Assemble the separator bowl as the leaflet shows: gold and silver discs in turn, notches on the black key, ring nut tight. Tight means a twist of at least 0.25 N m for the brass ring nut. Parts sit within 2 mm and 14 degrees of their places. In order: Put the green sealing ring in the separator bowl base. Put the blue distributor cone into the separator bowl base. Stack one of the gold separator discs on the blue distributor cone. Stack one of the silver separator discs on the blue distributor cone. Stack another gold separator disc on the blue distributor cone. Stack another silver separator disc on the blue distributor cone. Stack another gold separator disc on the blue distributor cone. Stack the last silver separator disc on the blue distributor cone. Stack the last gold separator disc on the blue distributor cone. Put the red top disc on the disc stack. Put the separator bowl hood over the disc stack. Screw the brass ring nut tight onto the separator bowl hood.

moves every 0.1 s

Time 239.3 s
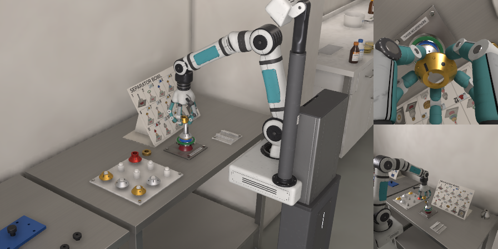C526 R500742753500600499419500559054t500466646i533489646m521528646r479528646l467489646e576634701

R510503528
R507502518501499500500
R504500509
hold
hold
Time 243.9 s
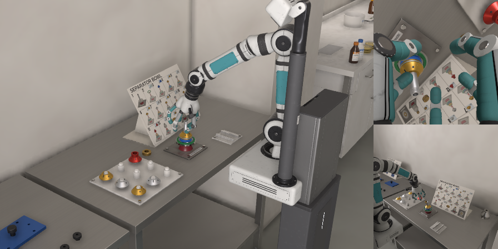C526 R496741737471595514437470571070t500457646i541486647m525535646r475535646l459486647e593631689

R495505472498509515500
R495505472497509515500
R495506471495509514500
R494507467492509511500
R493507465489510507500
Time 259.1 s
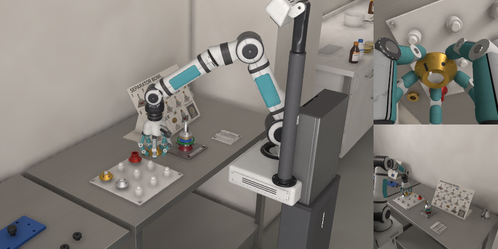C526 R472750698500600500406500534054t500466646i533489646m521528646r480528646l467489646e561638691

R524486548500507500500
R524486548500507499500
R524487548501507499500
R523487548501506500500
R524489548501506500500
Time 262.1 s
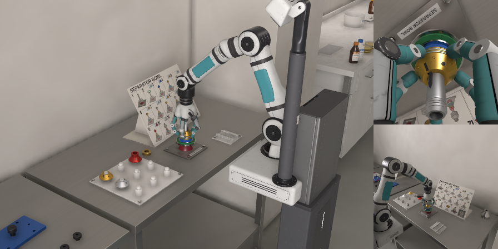C526 R502763760500600500417500556057t500464646i534489646m522529646r479530646l466489646e567639710

Rt500499500i501500500m500501500r500501500l499500500
Rt500499500m500501500r500501500l499500500
Rt500497500i503499500m501503500r498502500l497499500
Rm502503500r498502500
Rm501502500
Rt500499500i502499500l498499500
Rt500499500
Rt500499500
Rm501500500
hold
Rt500499500r499500500
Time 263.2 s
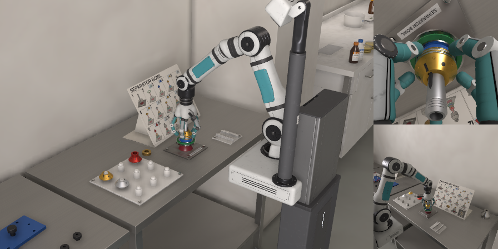C526 R502763760500600500417500556064t500460646i538488647m524532646r477532646l462487646e567639710

R501498500m500501500
R501491500
R501481500
R502469500
R501460499t500498500i502499500m501502500r499502500l497499500
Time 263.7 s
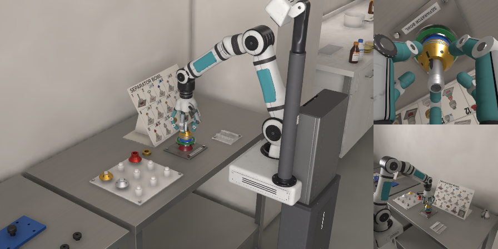C526 R502752760500600500417500556065t500459646i538487647m524533646r476532646l462487646e570637708

R497458491501500502500m502502500r498503500
R491461483502498504500i502499500
R487476474504494507500
R484492469507491510500i501500500
R484500468507490511500
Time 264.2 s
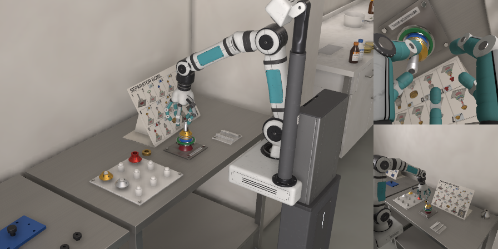C526 R494739748487599508413485547070t500457646i541487647m526535646r474535646l459486646e580633697

R485503469507488512500
R485505471506487512500
R486505471506488512500
R486505471506488512500
R485505471506488512500
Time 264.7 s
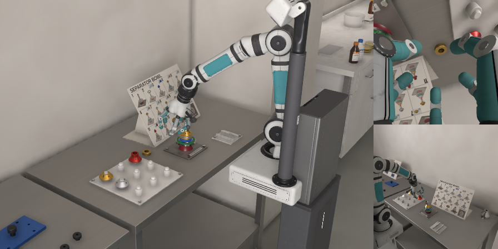C526 R486742733466593515411463525070t500457646i541487647m526535646r474535646l459486646e588631691

R485506471506488512500
R484506470505487512500
R481506466504485508500
R478507462503483504500
R476508460502482502500
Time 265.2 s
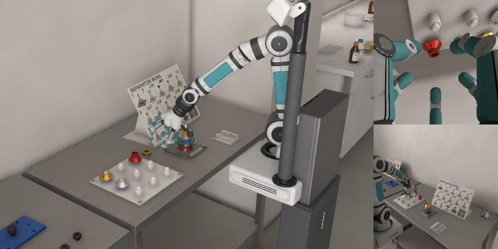C526 R474746714447584511415447497070t500457646i541487647m526535646r474535646l459486646e587632690

R476508459501482501500
R475508458502482500500
R475509458504482500500
R474511458505483501500
R473512459505485501500
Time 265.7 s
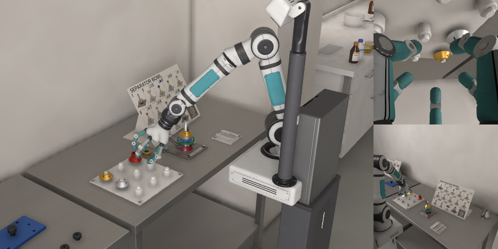C526 R459751691445584499421448466070t500457646i541487647m526535646r474535646l459486646e573634689

R474514464504489500500
R477516472503493500500
R483516483
R490512493500499501500
R496506498
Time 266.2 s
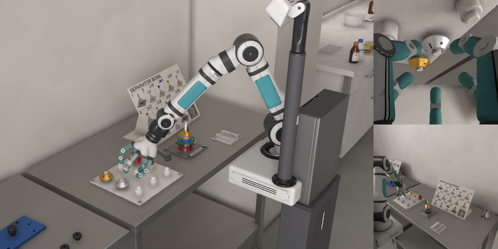C526 R448760678446584497426451454070t500457646i541487647m526535646r474535646l459486646e558639686

hold
hold
hold
R498502501500499498500
R494504500500499495500
R491505500501500491500
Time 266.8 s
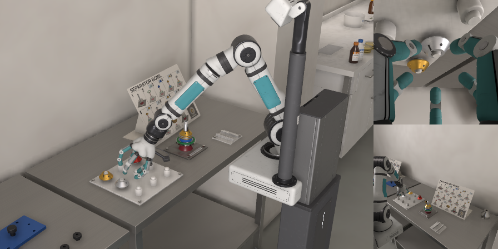C526 R446761678448585496426452454070t500457646i541487647m526535646r474535646l459486646e555641686

R490505499501501487500
R489507499501500485500
R489508499501500484500
R489509500501500483500
R490509499501500483500
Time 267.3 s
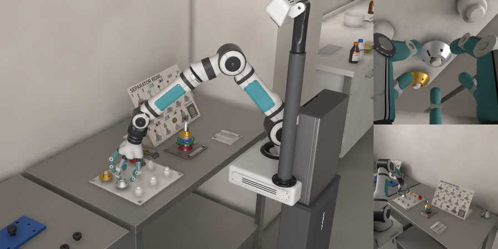C526 R440767677476597498415478453070t500457646i541487647m526535646r474535646l459486646e541650685

R492510499501500484500
R494511499501500486500
R496513500501500489500
R499514500501500493500t500501500i498501500m499499500r501499500l501501500
R501513500t500504500i495502500m497496500r503496500l505502500
